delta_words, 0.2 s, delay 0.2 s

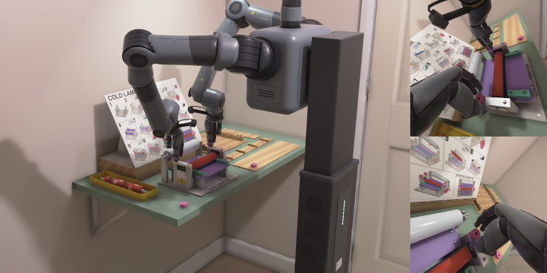R 22 673 2023, 0 100 -1, 6 1 100, 32, tips 17 23 123, 26 71 124, 6 72 124, -13 40 67. L -102 674 1856, 1 100 -1, -6 -1 -100, 33, tips 16 -22 124, 26 -71 125, 6 -71 125, -13 -40 66. Base. Camera 799, 0 31 95, 100 0 0

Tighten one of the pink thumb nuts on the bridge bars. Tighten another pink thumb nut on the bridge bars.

R left 1 up 1 ccw 28 open 1t500500500i500500500m500500500r500500500 L left 1 up 1 near 1 ccw 28 tipleft 1 close 1t500500500i500500500m500499500r500500499 B500500500
